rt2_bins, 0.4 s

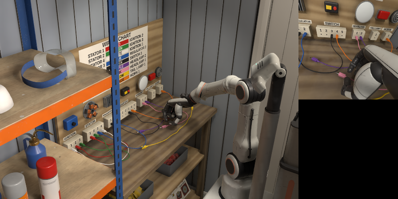R 552 -171 25, 17 39 -91, 91 -41 0, 5, tips 24 47 155, 25 86 157, 9 62 105, -15 57 94, -31 56 84. Base. Camera -291 1284 1011, 50 -74 -45, -83 -56 1

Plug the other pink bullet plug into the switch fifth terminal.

0 135 137 118 129 127 134 245 128 128 128 128 128 128 128 128 128 128 128 128 128 128 128 128 128 128
